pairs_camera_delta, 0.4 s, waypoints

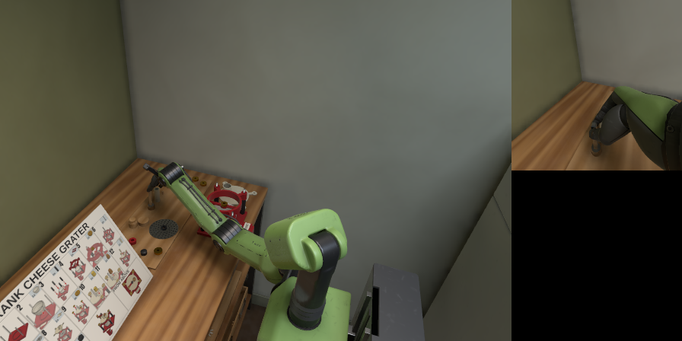R -406 65 1413, -64 60 49, 12 -55 83, 0, tips 15 36 124, 16 55 126, 7 44 71, -10 40 63. Base. Camera 1849, 9 -83 -56

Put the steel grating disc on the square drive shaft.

position x=+0 y=-4 z=-2 rotation rx=-0.1 ry=+0.0 rz=+0.2 thumb thumb_x=+2 thumb_y=+11 thumb_z=-4 index index_x=+2 index_y=-13 index_z=-5 middle middle_x=+0 middle_y=+0 middle_z=-4 ring ring_x=+0 ring_y=+0 ring_z=-4 | base forward=+0 left=+0 turn_left=+0.0
